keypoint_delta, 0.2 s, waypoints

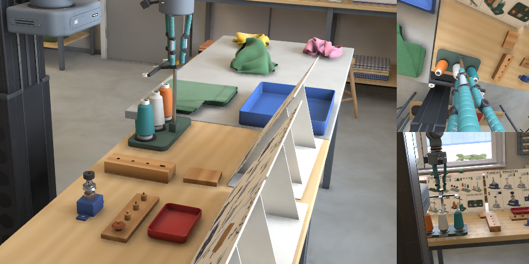R -55 436 1661, -1 100 0, 66 1 -75, 26. Base. Camera 682, 1 37 93, 100 -3 0

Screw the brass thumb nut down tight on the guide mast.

R499500499528500506473499492 B500500500
